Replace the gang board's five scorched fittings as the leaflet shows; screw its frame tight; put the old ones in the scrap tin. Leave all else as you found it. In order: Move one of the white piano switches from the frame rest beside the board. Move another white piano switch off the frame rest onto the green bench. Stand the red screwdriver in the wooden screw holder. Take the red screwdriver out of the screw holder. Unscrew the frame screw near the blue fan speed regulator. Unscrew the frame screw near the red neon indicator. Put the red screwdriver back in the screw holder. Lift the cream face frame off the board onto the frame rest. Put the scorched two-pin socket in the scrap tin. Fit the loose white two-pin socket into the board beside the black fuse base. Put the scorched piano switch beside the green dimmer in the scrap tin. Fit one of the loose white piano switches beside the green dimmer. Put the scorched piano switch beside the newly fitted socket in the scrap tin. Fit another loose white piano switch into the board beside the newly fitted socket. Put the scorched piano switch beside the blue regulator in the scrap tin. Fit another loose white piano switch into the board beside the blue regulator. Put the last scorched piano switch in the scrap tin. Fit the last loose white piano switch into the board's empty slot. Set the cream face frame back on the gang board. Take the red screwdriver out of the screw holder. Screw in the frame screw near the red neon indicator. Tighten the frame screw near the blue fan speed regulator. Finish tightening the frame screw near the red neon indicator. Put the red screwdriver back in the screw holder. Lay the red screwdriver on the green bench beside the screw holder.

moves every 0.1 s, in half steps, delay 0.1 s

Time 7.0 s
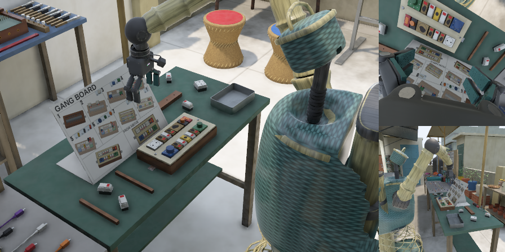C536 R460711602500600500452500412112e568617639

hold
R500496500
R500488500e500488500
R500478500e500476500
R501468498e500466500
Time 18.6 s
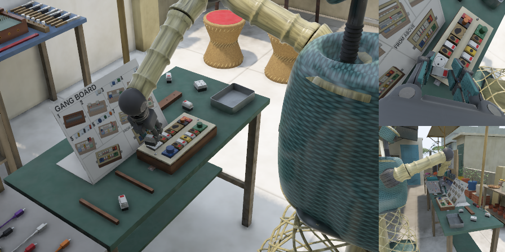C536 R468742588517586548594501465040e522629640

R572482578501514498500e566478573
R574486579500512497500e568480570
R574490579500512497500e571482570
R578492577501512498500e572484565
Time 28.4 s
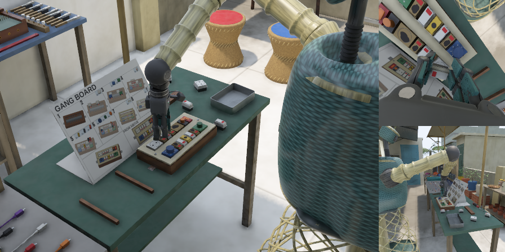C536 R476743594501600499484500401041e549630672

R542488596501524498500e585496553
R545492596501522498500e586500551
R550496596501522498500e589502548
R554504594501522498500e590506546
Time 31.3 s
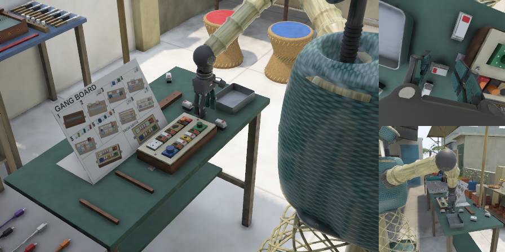C536 R515758648501600499439500421058e605640700

R500414500e532468493
R500402500e535464493
R501396498501500498500e533464491
R500394497e530464489
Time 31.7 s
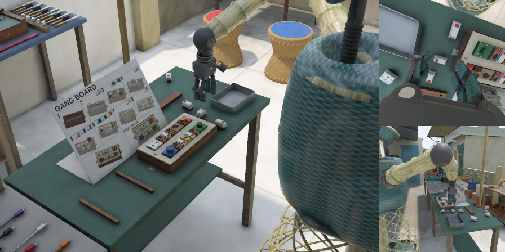C536 R515739648501600499439499421058e613633699

R496396499e528464488
R493396503501504498500e522464486
R484398506501508498500e507460483
R471402506502514497500e489456480
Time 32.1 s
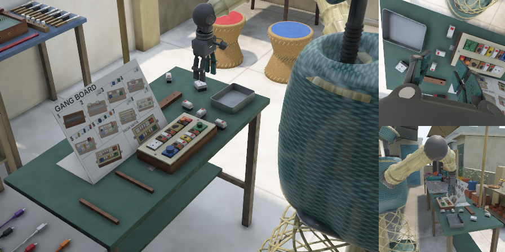C536 R515716648501600499438500421058e619626697

R452412513503522495500e467452474
R438424518505530493500e449450469
R430442519506534495500e435454467
R427460520506534495500e430460468
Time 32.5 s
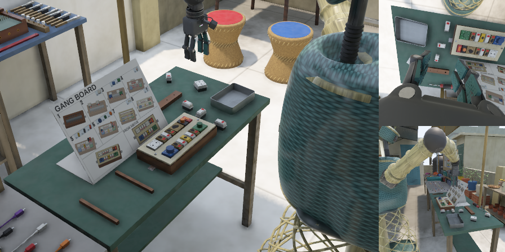C536 R505697651504600501427504432058e614616691

R426476521506536495500e424468469
R423486522508536496500e423474467
R425494520510536497500e424480466
R426498521511536495500e424486466
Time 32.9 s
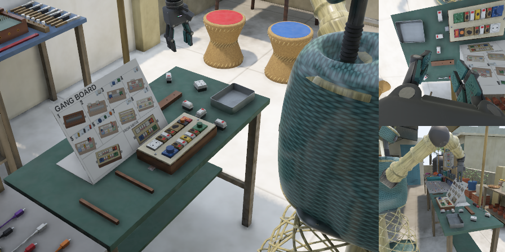C536 R489690656509599504412510454058e598608685

R428498523510536497500e422488465
R426500521510534497500e425492464
R426502521511534498500e424496461
R426502521511536498500e423500460
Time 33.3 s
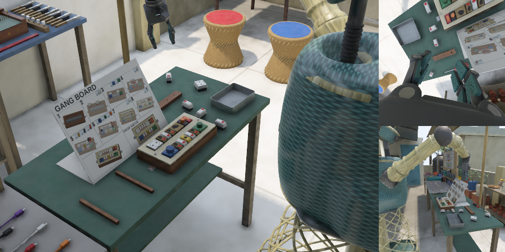C536 R473690661515599507403516481058e580606677

R426502521511536498500e424504459
R428504523513534499500e422510457
R428508523513534499500e422516457
R426514521513534499500e421522456
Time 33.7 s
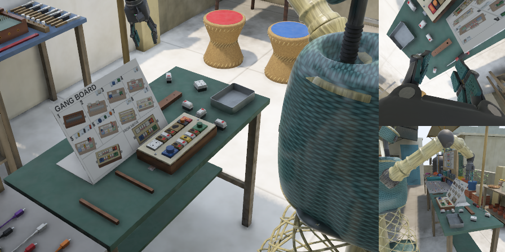C536 R457691666519598511402518508058e563607668

R425526523513534499500e418532457
R428538523514534500500e417544458
R432556520514532500500e420554461
R440574519513528499500e424564466
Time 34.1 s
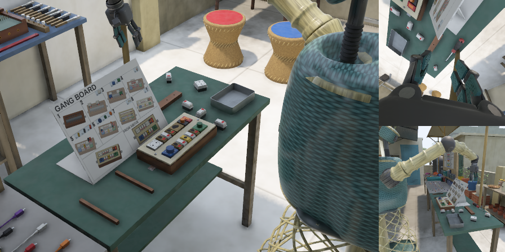C536 R441695671524596514408517535058e545614658

R455590515510520500500e440564477
R470602511507514500500e459562488
R488606506e473556500
R496608502e484550506
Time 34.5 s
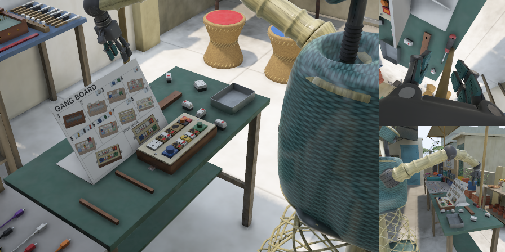C536 R431714674527595516416515551058e531628653

R500606500e485548507
R502604501502500501500e487550508
R502594501e490548508
R502580501
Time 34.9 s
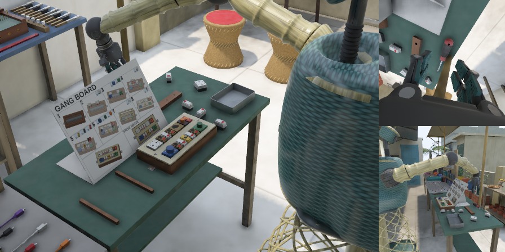C536 R430737675527595517416515552058e527640654

R501564498
R501550498
R500526497
hold
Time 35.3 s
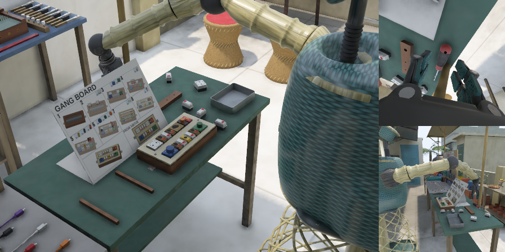C536 R430752675527595517416515552058e524648654

hold
hold
R500500500
hold
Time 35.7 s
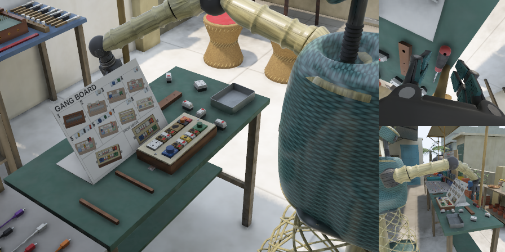C536 R430752675527595517416514552058e524648654

R502510501
R507526505499500502500
R510540507e502524514
R510546510
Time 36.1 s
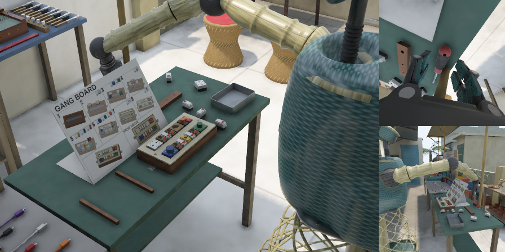C536 R431755675526595517416514552058e524649654

R511546508
R510540507
R508528506
hold
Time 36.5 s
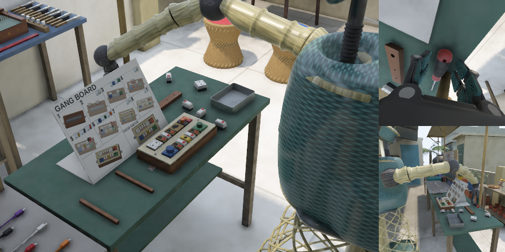C536 R433765677526595516416514552058e524655656

hold
hold
R501500498500500500460
R501500498500500500460
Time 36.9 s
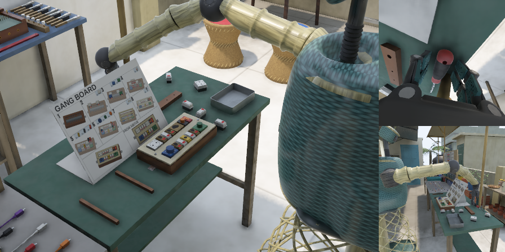C536 R434767678526595517416514552058e524655656

R500500500500500500460
R498500499500500500460
R498500499500500500490
R500500500500500500490
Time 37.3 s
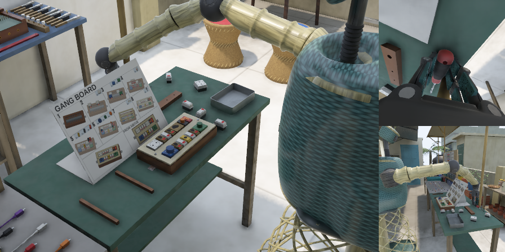C536 R434767677526595516416514552031e524655656

R500500500500498500490
hold
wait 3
R501478496
R503454492500502500500e511470505
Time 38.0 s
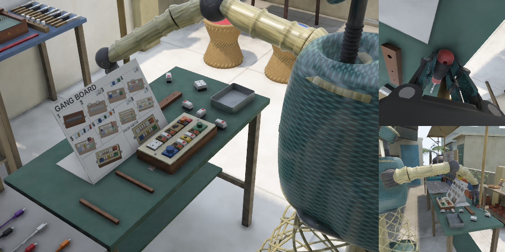C536 R434766677526595516415514551031e524655656

R504440491503506500500e510464502
R502438490504512498500e505464493
R498426486508526496500e495464482
R494412481513538492500e489462468
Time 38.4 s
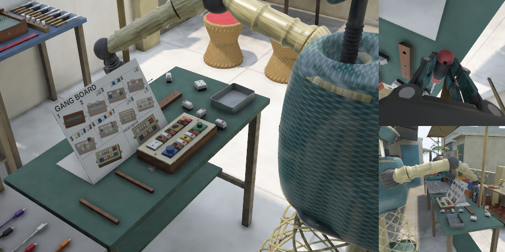C536 R434754676528595516420513558031e526648657

R495400477516546492500e482462460
R496390478517546490500e484460457
R503390482517532490500e492454463
R511390491516516492500e504442471
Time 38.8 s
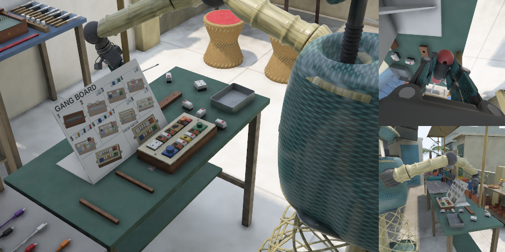C536 R433732671538591516443509582031e524639649

R523392499513496492500e518428481
R531394505509480491500e531422490
R537398509505466489500e542420496
R541406514502458487500e550424501
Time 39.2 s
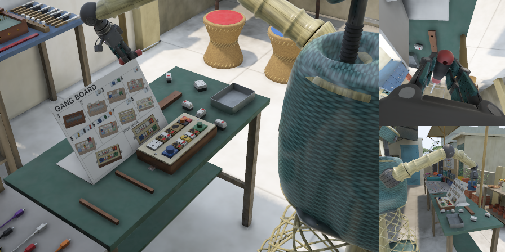C536 R439709671541587527438506578031e528624645

R545416517500452486500e553428505
R545424517497446483500e555434509
R546436518495442477500e552446512
R547448516492440473500e550454513
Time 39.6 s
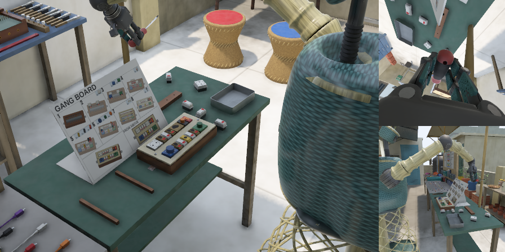C536 R448691675538583542414515549031e539608647

R545464517490440469500e546466515
R542476513490442466500e540474516
R541486512489444463500e535482520
R539494510488444462500e532486520
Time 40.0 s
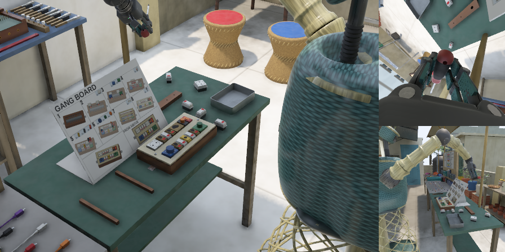C536 R458684678535577552408539505031e550599650

R538504512486446461500e531492519
R537510509484446460500e526498518
R536516508484448460500e522500521
R533520506483450458500e519502521
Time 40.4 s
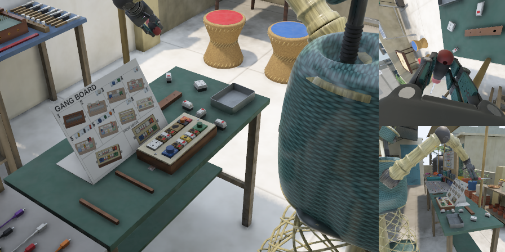C536 R466686681535573559430562465031e557598655

R533524506483450458500e518506520
R530526506483450458500e516506519
R527526507483450458500e515506518
R524528505483448458500e515508518
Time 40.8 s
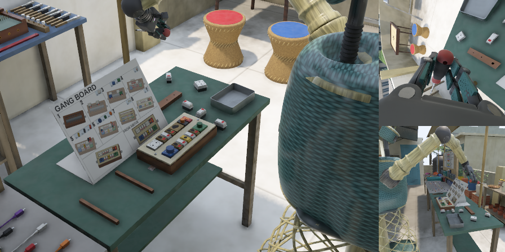C536 R473691682534571562470571436031e561598659

R520530502483448458500e513510516
R516528502484448460500e511508515
R510528502484446460500e508508516
R507532500486446461500e507508515
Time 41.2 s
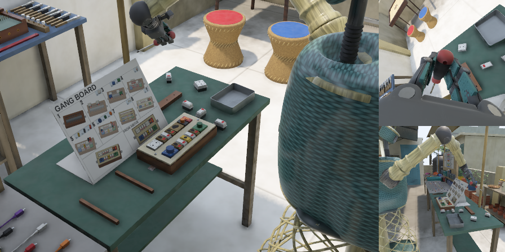C536 R477698683530569566520563425031e564600663

R501532498488444462500e505510511
R494532498488444462500e503510510
R488532496488442465500e500510507
R480534493491440467500e498508506
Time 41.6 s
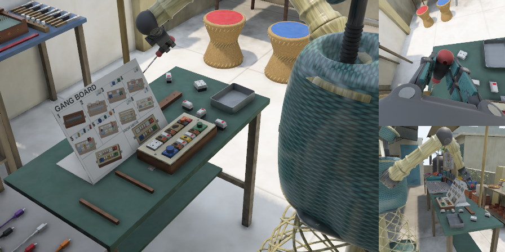C536 R477705683521568570566543438031e565602665

R474536492496440468500e495510504
R469534493497440469500e492510501
R467536491500438468500e488508499
R468536490504440471500e485506497
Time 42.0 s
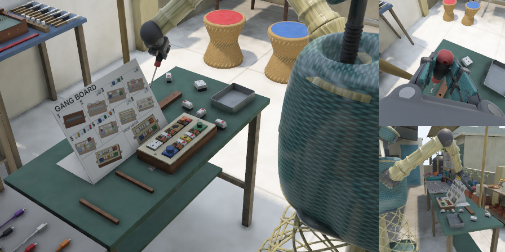C536 R471713682505567574594521474031e563605666

R470538491507446473500e482508495
R474540492507456476500e480512493
R485542494505472486500e481516496
R494538498502488494500e484518501
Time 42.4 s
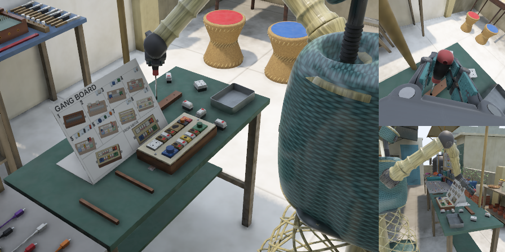C536 R465721680490564576599502511031e559607665

R500522500
R500506500
hold
hold
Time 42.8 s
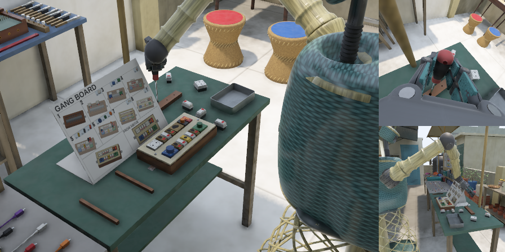C536 R465726680489564576599500514031e557609665

hold
hold
R500508493504502498500
R499518487
R497524490501502498500
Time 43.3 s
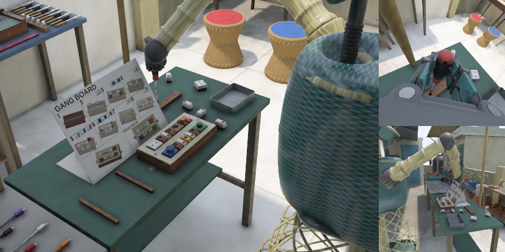C536 R465726680490564576599500513031e556609664

R498526499496502499500
R500524510490500498500
R500520514487500498500e514518525
Re511514520
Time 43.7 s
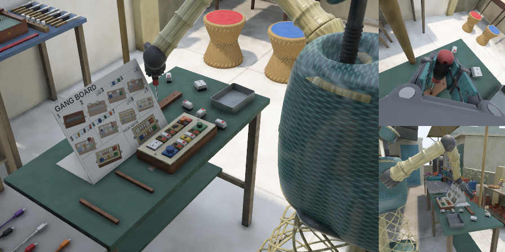C536 R464732680492566575599499512031e553612664

R499502502
hold
hold
R500500500500500500525
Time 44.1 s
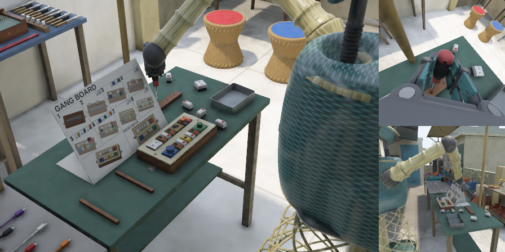C536 R464733681492568572599499512031e555614667

hold
hold
hold
hold
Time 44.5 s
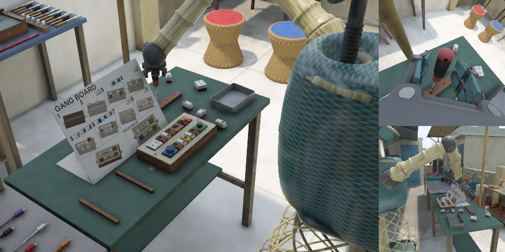C536 R464733681492569572599498512056e555614667

R500500500
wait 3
R500502500485500497500
R500506500469500495500
R500506503462500495500
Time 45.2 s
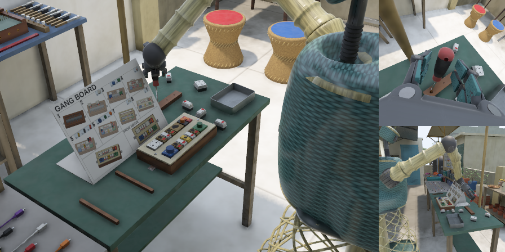C536 R464734681493571570599498512056e556614668

R502508504462500495500e547526548
R499506502463500496500e545532547
R500506500463500496500
R500506500462498495500
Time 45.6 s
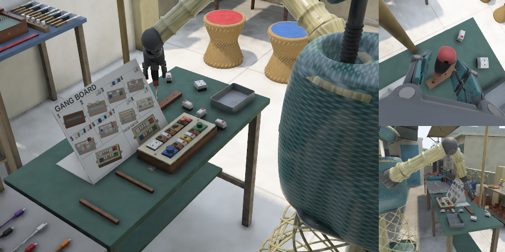C536 R464735681496588547599498513056e565619677

R499506502462498495500
R500504503463500496500
R502504501463500496500e526548536
R500504500463500496500
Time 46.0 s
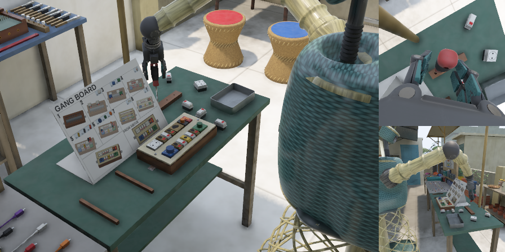C536 R464737682498598521599499514056e572627685

R499506502463500496500
R500506500462498495500
R500506500462498495500
R502504501463500496500
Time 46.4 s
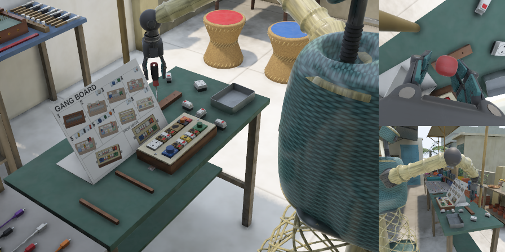C536 R464738682502600494599499515056e576638691

R500504500463500496500
R500504500463500496500
R499504502466500496500e495554511
R500502500478500497500
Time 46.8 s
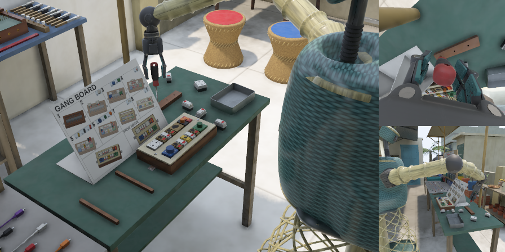C536 R464739682505594467599501515056e576648694

hold
R500498497
R500498497502500501460
R500500500500500500460
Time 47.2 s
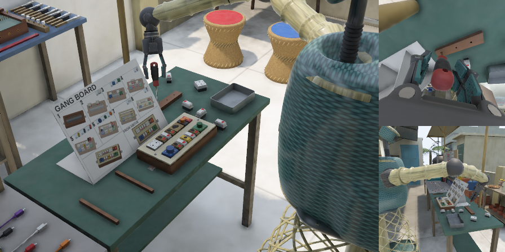C536 R464739682506590457599501515056e576653695

R500500500500500500460
R500500500501500498462
hold
hold
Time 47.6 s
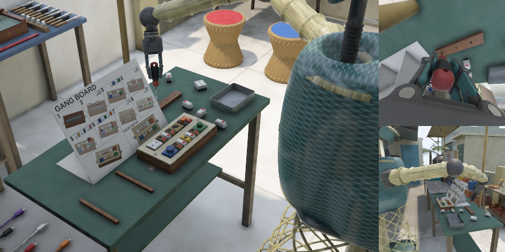C536 R464739682506590457599501515030e575653695

hold
hold
R500500497
Re504520505
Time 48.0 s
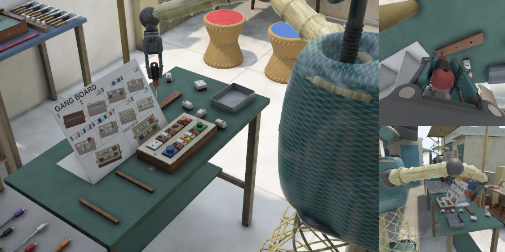C536 R464739683506590457599501515030e576653695

Re509530509
Re510534510
R501488506
R500470514
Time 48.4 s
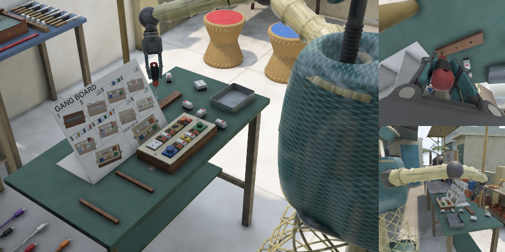C536 R464739682506591458599500515030e577658696

R500452514501506498500
R502448504505514493500
R508448486506528487500
R515454464509546480500
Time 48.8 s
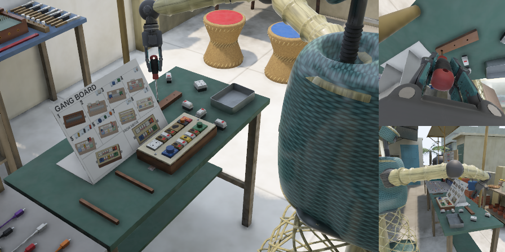C536 R464731685506591458600498510030e578654696

R522458445511562474500
R527462431512572469500
R527466426512578469500
R524472424514580470500e514434483
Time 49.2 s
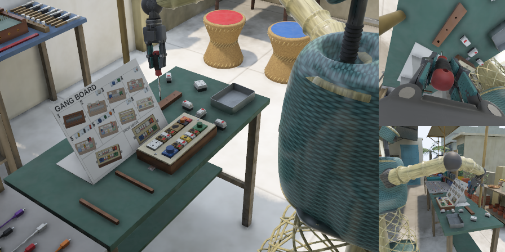C536 R468722674505593463592482466030e583641695

R521474425512580472500e508436479
R517478424512582472500e500432473
R515480423511584474500
R513484419513586475500
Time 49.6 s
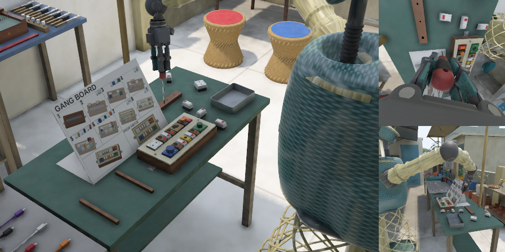C536 R473717658504595470551472418030e585627690

R512488420513588475500e481420447
R508490423512584476500e476424444
R506494429511578481500e474428440
R504494435509574484500
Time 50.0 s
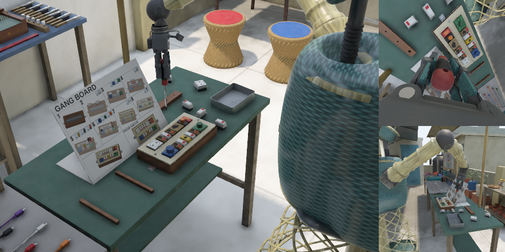C536 R476714641504597476486477404030e581609679

R503496436508572486500
R503496433510574485500e464430419
R501496422512584484500e458422397
R499496411513594485500e454416375
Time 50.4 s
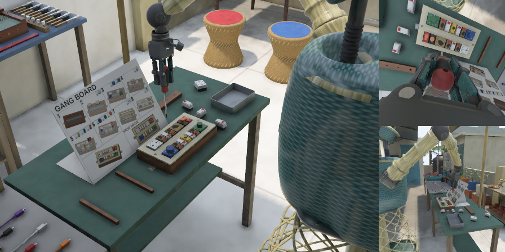C536 R476714627503598481435488425030e574594664

R497494407512600486500
R495494411512600489500
R492496414512598489500e456438337
R487498415511598491500e459454336
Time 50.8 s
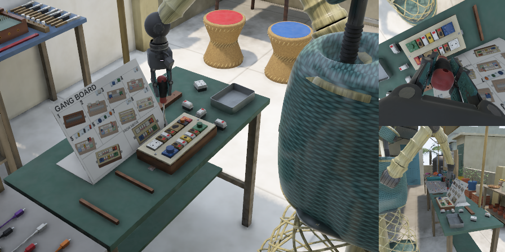C536 R475713608502599489401500488030e563576633

R482498414509598494500e464466333
R481498416511594495500e471478343
R481500423511586498500e476490361
R483506437507572500500
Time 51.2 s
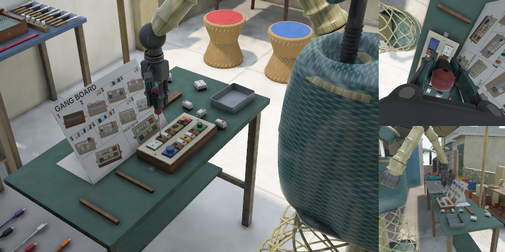C536 R472712589501600496418503557030e555569597

R488516458504550501500
R495520477503528500500e483510466
R497512490500512500500e491506499
Re498502506
